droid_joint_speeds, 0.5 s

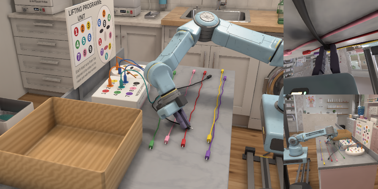R joints 15 73 69 95 -55 82 -122, 453 266 17, -59 25 -77, -39 -92 0, 11. Torso joints 507. Base. Camera 342 1142 554, 26 -86 -44, -96 -29 0

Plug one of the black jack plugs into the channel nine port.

[0.05, -0.18, 0.05, 0.05, -0.07, -0.03, 0.17, 1.00, 0.000, 0.000, 0.000, 0.000]
